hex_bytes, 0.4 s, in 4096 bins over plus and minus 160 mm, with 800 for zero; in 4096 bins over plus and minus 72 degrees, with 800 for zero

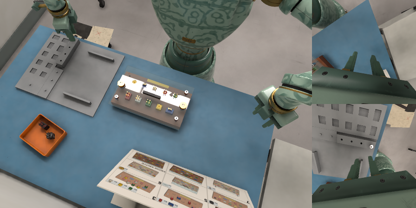R -339 744 612, 1 100 -1, -5 1 100, 26. L 332 708 248, 0 100 1, 47 1 -88, 40. Base. Camera 1671, -1 92 39, 100 1 0

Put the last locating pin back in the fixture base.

8EB95B92C7FA7FB861C2C800800800800800800A3C800800800
